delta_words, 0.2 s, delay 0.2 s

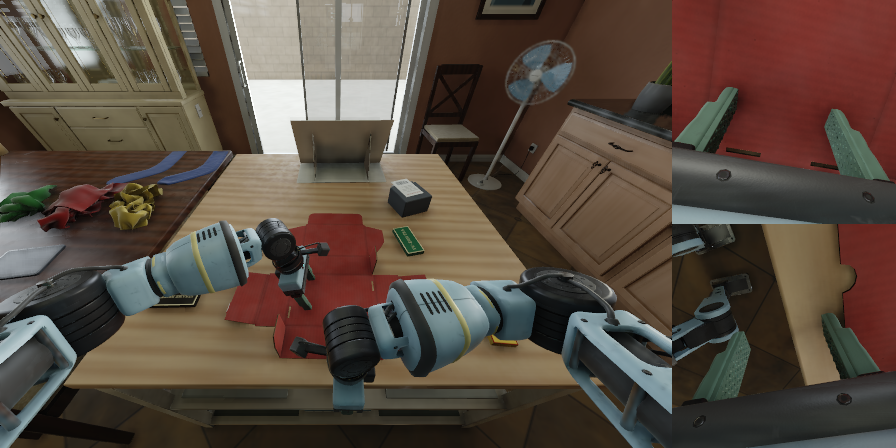R 21 538 116, 1 100 -4, 2 4 100, 65. L -74 541 331, 26 96 0, -2 0 -100, 78. Base. Head 0 42. Camera 558, 0 67 74, 100 0 0

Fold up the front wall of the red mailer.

R down 9 L left 2 down 16 near 6 tipaway 0 open 1 E499500
